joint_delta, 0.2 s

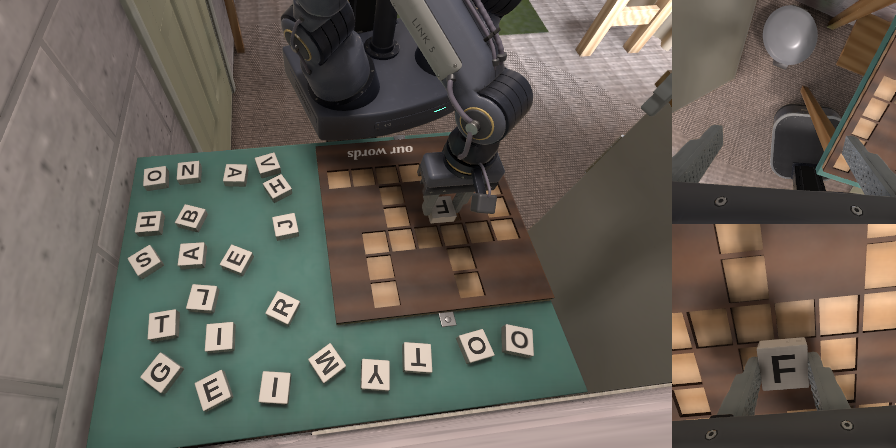R joints -23 32 -10 99 -18 56 41, 461 -130 76, 0 -1 -100, -28 -96 1, 41. L joints -17 25 -7 73 -17 87 12, 501 201 244, 0 0 -100, 0 -100 0, 110. Torso joints 481. Base. Camera 697 -434 615, -44 20 -88, 38 92 1

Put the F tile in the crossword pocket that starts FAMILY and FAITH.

R462578516406516528540492 B500500500
